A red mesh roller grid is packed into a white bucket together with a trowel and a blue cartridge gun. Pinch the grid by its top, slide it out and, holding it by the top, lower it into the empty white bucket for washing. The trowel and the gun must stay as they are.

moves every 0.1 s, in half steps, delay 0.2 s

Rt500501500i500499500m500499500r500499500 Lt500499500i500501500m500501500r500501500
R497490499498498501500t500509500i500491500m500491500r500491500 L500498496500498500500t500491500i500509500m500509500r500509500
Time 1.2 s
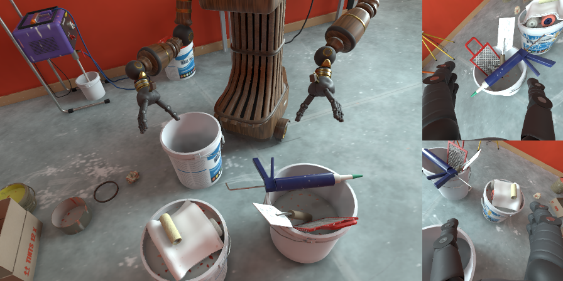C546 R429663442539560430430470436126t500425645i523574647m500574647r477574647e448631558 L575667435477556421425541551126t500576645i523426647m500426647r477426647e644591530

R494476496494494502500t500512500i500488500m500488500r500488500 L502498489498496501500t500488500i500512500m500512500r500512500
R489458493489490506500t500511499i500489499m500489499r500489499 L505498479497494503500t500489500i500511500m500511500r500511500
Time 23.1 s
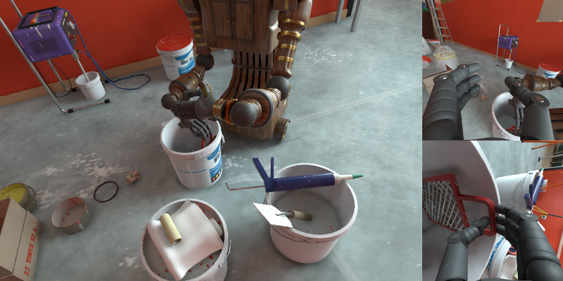C546 R465717474566562458553422466008t500486645i523512647m500512646r477512646e467677574 L458627427416508554555501584045t500532645i523470646m500469647r477470647e544654466

Rt500497500i500504500m500504500r500504500
Rt500493500i500507500m500507500r500507500
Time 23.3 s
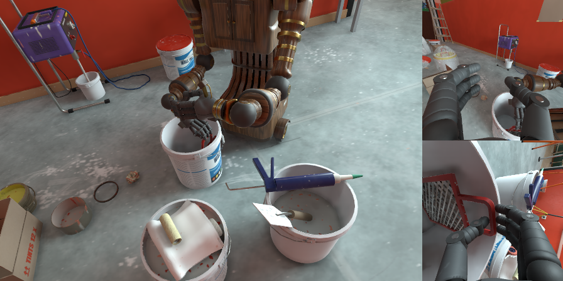C546 R465717474566562458553422466011t500484645i523514647m500514646r477513646e467677574 L458627427416508554555501584045t500532645i523470646m500469647r477470647e544654466

R502498499t500494500 L503498501
R502500499
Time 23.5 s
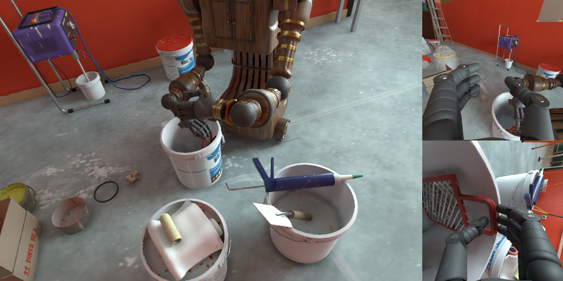C546 R465717474566562458552422466015t500483645i523516647m500516646r477516646e467677574 L458627427417508554555501584045t500532645i523470646m500469647r477470647e544654466

L502500499
R500498500t500497500i500503500m500503500r500503500
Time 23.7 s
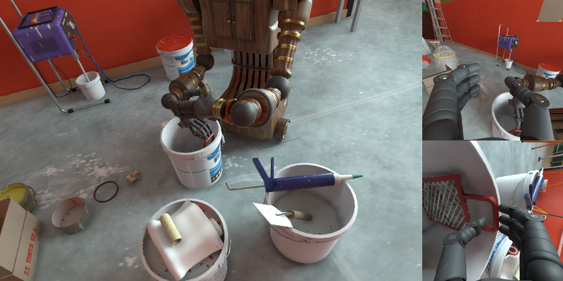C546 R465717474566562458553422466023t500479645i523520647m500520646r477519646e467677574 L458627427416508554555501584045t500532645i523470646m500469647r477470647e544654466

R491488503t500497500m500503500r500503500
R480474510t500497500i500503500m500503500r500503500 L502498499
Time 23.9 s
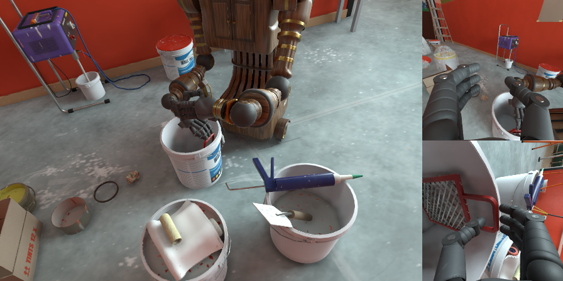C546 R465717474566562458553422466025t500478645i523521647m500521646r477520646e467677574 L458627427416508554554501584045t500532645i523470646m500469647r477470647e544654466

R470454517t500491500i500508500m500508500r500508500
R464438524r500508500
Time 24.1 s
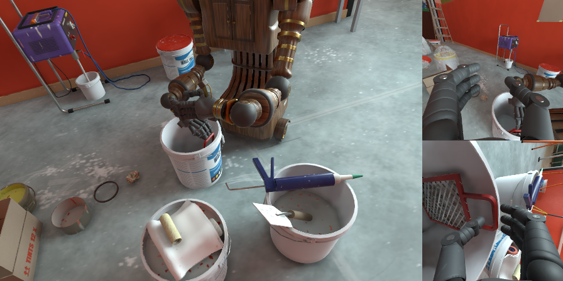C546 R463716475566562458553422466029t500476645i523523647m500523647r477522646e467677574 L458627427416508554554501584045t500532645i523470646m500469647r477470647e544654466

R464424524r500506500
R467414521 L498500501
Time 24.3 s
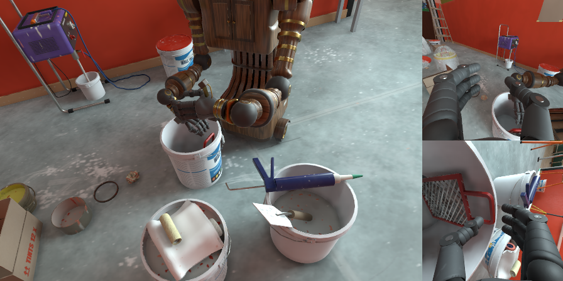C546 R461712476566563458553422466033t500474645i523525647m500525647r477525646e463677576 L459627427416508554554501584045t500532645i523470646m500469647r477470647e544654466

R474408516 L498500501
R481406511
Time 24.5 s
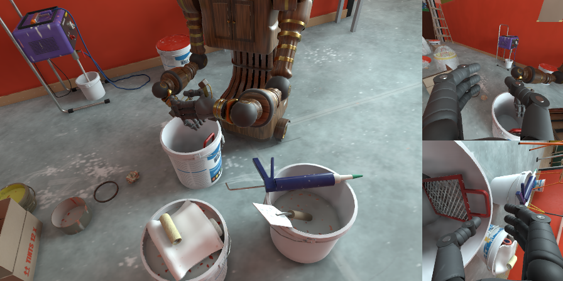C546 R456701479566563458553422466043t500469645i523530647m500530647r477530647e458676579 L459627427416508554554501584045t500532645i523470646m500469647r477470647e544654466

R488410509 L503498501
R494416507 L503498503
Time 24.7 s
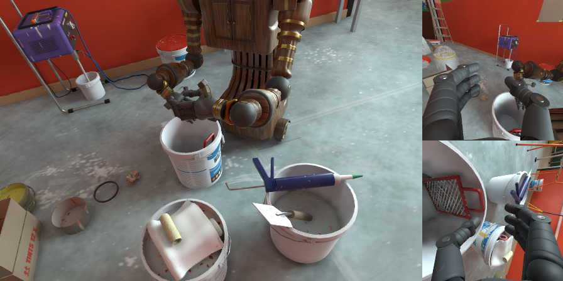C546 R453691481566563458553422466045t500468645i523530647m500530647r477530647e452676580 L458627427416508554555501584045t500532645i523470646m500469647r477470647e544654466

R496432501 L500500500
R496452501 L496500499
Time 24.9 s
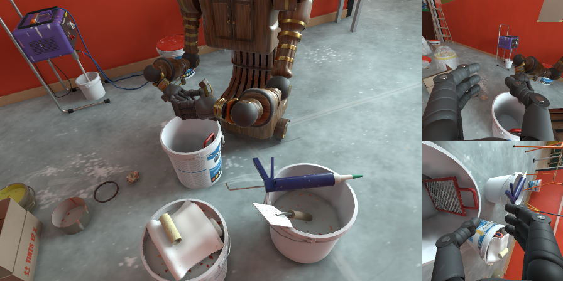C546 R452681482565563458553422466045t500468645i523530647m500530647r477530647e447675580 L459627427416508554554501584045t500532645i523470646m500469647r477470647e544654466

R498474501
hold
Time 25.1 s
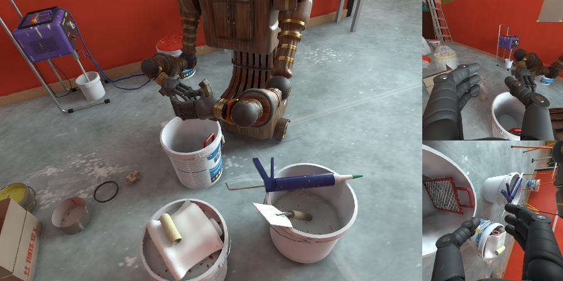C546 R452674482565563458553422466045t500468645i523530647m500530647r477530647e444674579 L459627427416508554554501584045t500532645i523470646m500469647r477470647e544654466

R500500500 L500500500
hold
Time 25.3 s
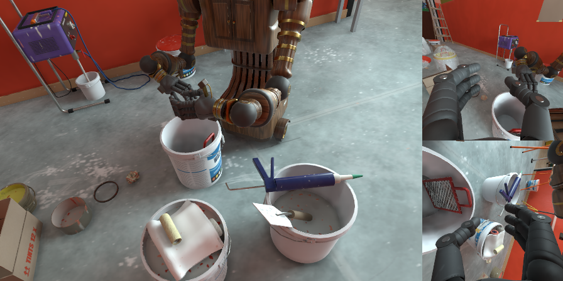C546 R452672482566563458553422466045t500468645i523530647m500530647r477530647e442674578 L458627427416508554555501584045t500532645i523470646m500469647r477470647e544654466

hold
R501498502
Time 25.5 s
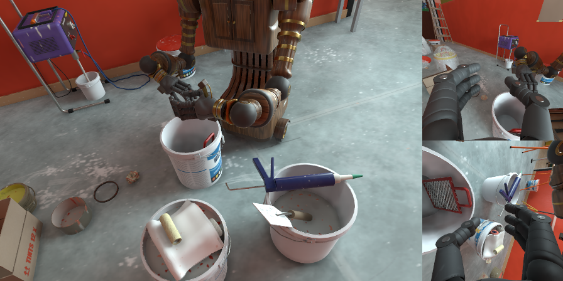C546 R452672482566563458553422466045t500468645i523530647m500530647r477530647e442674578 L458627427416508554555501584045t500532645i523470646m500469647r477470647e544654466

R502498499
L502500499
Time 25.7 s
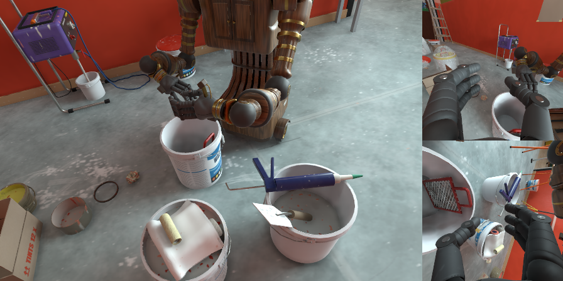C546 R451672482566562458552422466045t500468645i523530647m500530647r477530647e442674578 L458627427417508555555501584045t500532645i523470646m500469647r477470647e544654466

L502498499
hold
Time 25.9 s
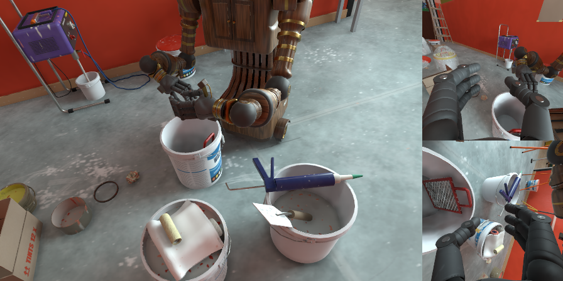C546 R452672482566562458553422466045t500468645i523530647m500530647r477530647e442674578 L458627427416508554555501584045t500532645i523470646m500469647r477470647e544654466

hold
R500500500
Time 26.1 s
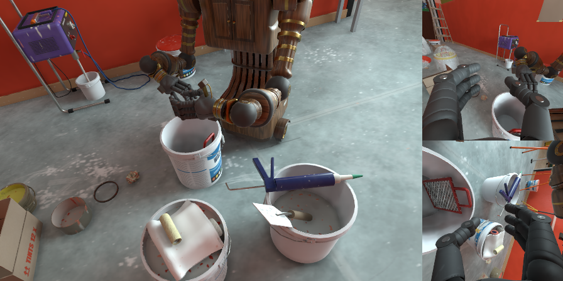C546 R452672482566562458553422466045t500468645i523530647m500530647r477530647e442674578 L459627427416508554554501584045t500532645i523470646m500469647r477470647e544654466

hold
hold
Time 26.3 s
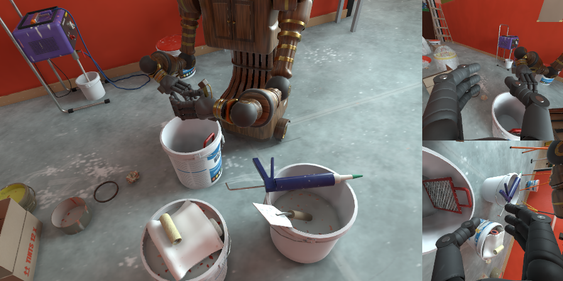C546 R452672482566562458553422466045t500468645i523530647m500530647r477530647e442674578 L459627427416508554554501584045t500532645i523470646m500469647r477470647e544654466

hold
hold
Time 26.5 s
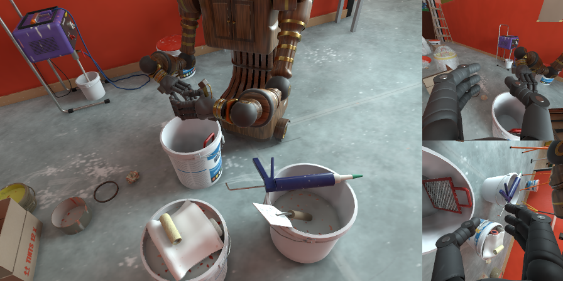C546 R452672482566562458553422466045t500468645i523530647m500530647r477530647e442674578 L459627427416508554554501584045t500532645i523470646m500469647r477470647e544654466

hold
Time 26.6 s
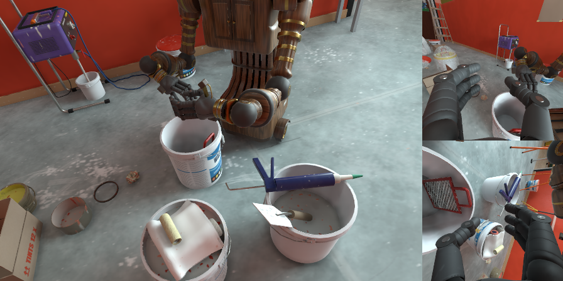C546 R452672482566562458553422466045t500468645i523530647m500530647r477530647e442674578 L459627427416508554554501584045t500532645i523470646m500469647r477470647e544654466

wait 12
R501498502 L501498502
done
